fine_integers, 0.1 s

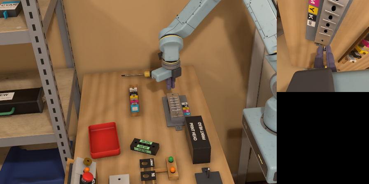R 454 -154 937, 0 0 -100, 87 50 0, 7. Base. Camera 592 1047 1755, -1 -82 -57, -100 5 -7
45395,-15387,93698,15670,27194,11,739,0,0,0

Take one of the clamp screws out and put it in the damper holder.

49037,-17997,93925,17562,26020,4,16,-4,7,0
